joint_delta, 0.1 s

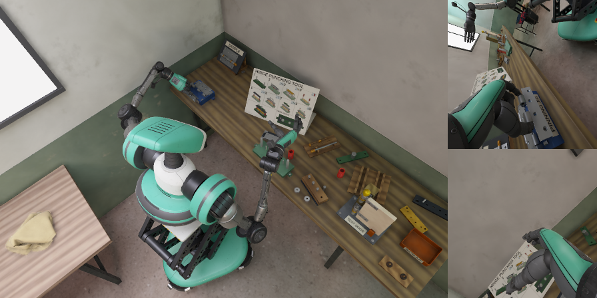R joints 19 21 10 143 27 -58 91, 526 -204 343, 67 74 -5, 74 -67 7, 96, tips 15 -12 123, 21 106 124, 4 106 125, -13 107 122, -28 104 102. L joints 50 66 -23 64 111 -88 -122, 548 473 94, 49 -9 -86, 17 99 0, 39, tips 14 -11 124, 14 -83 125, 6 -45 63, -10 -43 56, -22 -42 51. Torso joints 180. Base. Camera -178 -625 1402, 35 42 -84, 64 -76 -11

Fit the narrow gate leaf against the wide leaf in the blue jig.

R499500501500501500500500 L542461483451470489483485t502470494i503530495m500501501r500501500l501500500 B500500500
